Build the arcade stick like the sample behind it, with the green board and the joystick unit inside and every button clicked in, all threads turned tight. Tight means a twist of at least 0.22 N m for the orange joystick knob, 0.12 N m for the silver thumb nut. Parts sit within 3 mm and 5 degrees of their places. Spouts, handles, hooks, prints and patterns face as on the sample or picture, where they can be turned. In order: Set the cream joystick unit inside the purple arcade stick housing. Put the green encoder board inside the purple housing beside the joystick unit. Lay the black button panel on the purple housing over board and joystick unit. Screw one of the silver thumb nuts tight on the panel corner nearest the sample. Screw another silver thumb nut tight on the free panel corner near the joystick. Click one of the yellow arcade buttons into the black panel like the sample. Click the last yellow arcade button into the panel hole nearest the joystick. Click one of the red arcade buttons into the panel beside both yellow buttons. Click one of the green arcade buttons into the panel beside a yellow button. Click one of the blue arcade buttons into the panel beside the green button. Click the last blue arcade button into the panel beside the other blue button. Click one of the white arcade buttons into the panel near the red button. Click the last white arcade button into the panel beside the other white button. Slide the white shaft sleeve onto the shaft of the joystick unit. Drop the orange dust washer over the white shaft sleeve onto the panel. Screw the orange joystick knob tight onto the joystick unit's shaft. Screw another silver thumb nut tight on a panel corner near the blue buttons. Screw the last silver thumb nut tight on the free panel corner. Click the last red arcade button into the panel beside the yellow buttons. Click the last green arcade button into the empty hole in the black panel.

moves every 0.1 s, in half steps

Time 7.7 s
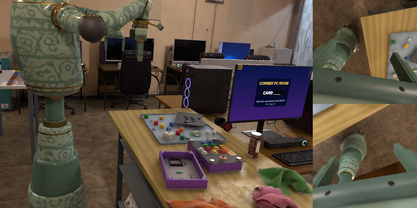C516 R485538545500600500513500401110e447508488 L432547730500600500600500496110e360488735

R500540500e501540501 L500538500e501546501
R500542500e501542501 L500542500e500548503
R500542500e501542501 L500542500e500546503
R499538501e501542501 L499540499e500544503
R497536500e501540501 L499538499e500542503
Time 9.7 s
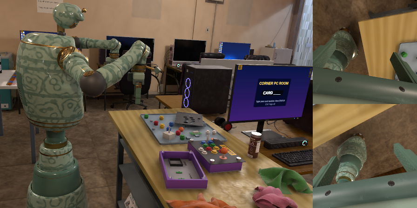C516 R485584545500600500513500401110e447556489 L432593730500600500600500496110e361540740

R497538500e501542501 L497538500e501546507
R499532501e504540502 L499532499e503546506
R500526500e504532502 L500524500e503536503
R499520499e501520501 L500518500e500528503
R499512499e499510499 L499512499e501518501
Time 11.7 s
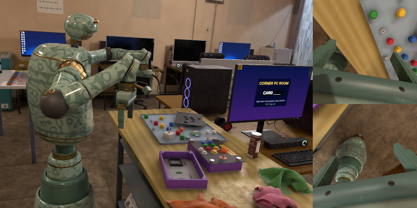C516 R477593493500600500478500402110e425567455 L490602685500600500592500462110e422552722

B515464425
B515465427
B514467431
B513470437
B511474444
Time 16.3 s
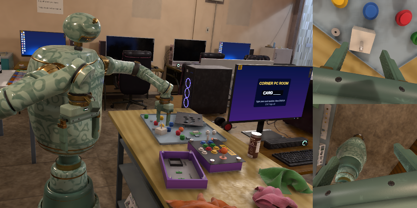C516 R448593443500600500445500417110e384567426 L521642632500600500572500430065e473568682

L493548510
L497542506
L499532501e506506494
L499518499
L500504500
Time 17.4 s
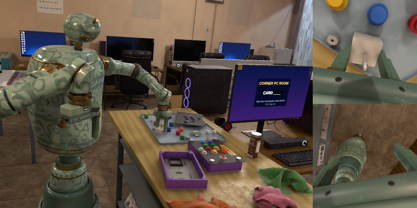C516 R448593443500600500445500417110e384567426 L520652633500600500572501430051e473571681

L500498500500500500490
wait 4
L499476501
L499450499
L500430483500496500500
L505424462500490500500
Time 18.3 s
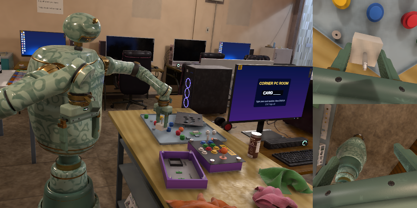C516 R448593443500600500444500417110e384567426 L520642632500600500573500431051e473567682

L511438431500484500500
L515460408501476501500
L516476399501472501500
L516486396500470500500
L516490396499468499500e560492423
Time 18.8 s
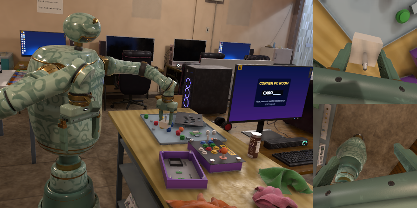C516 R449593443500600500444500417110e384567426 L525632608499600501586501450051e488566668

L516492396499468499500e556492416
L515492394500468500500e549492415
L515494394500468500500e543492409
L516494396499468499500
L516492396499468499500
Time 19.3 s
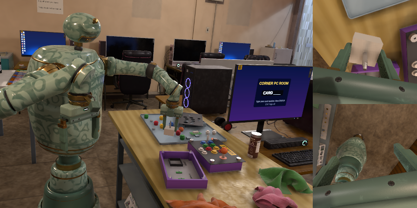C516 R449593443500600500445500417110e384567426 L530630578499600501598501479051e501563643

L516492396499468499500
L516496396499470499500
L516500396499472499500
L516508399499476499500
L512526414499484499500
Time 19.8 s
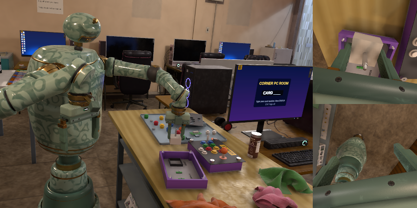C516 R449593443500600500444500417110e384567426 L535631549499600501600501506051e505563613

L509544434499492499500
L506548463
L503540492
L501522504
L500506503500500500500
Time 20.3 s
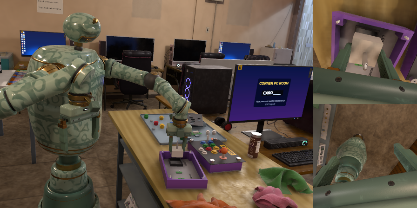C516 R449593443500600500445500417110e384567426 L536641540500600501599500510051e502570601

L499500501
hold
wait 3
L499498501
hold
hold
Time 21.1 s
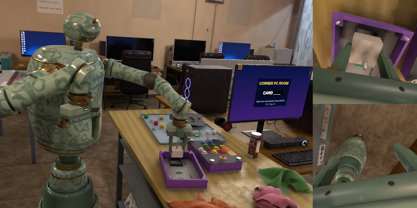C516 R448593443500600500444500417110e384567426 L536641540499600501599501510051e502570601

L499514501
L499530501
L500532500
L500526500
L500520500
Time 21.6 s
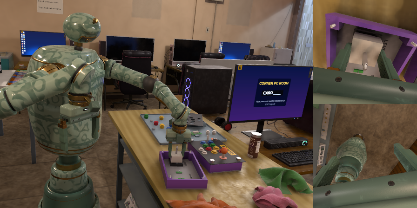C516 R448593443500600500444500417110e384567426 L536648540499600501599501510051e501575600

L500516500
L499516501
L500516503
L499510501
hold
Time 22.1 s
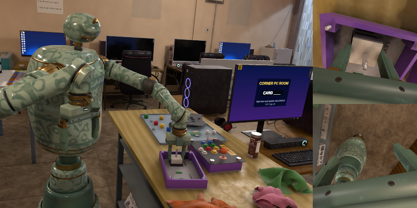C516 R448593443500600500444500417110e384567426 L536652540500600501599500510051e500577599

L499500501
hold
L499500501501500501510
hold
L499494501
L499474501
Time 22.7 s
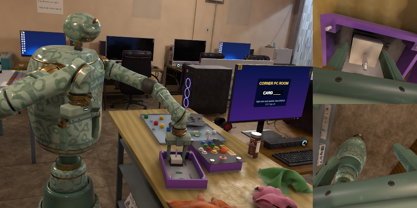C516 R449593443500600500445500417110e384567426 L536651540499600501599501510061e500577599

L499454501499500499500
L499438501e512458516
L500426500e511450512
L500416500
L500410503
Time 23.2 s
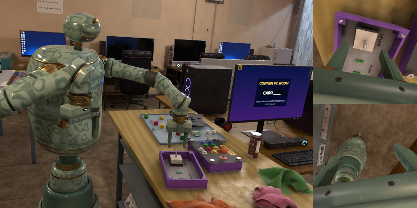C516 R448593443500600500444500417110e384567426 L536634540500600500599500510061e503566603

L498406513
L497410528
L493432559
L491458589501502501500
L491478603
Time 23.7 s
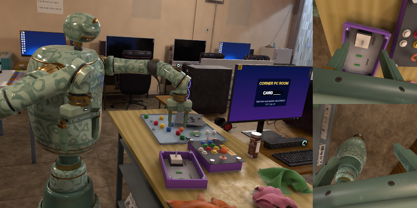C516 R448594443500600500444500417110e384567426 L534613552500600500600500510061e505553618

L491486606
L489490607500502500500
L489490607
L489490607501502501500
L489492607
